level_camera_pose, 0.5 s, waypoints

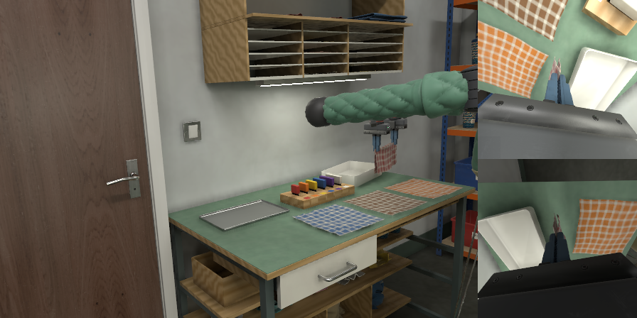R 788 352 1995, 0 100 -1, 74 0 -67, 2. L 642 352 1838, 0 100 0, -74 0 68, 3. Base. Camera 1346, -1 19 98, 100 6 0
R697588749500600499574500433002 L661588709500600500426500568003 B500500500

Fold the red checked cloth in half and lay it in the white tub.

R684594760500600500574500433000 L647594720500600500427500568006
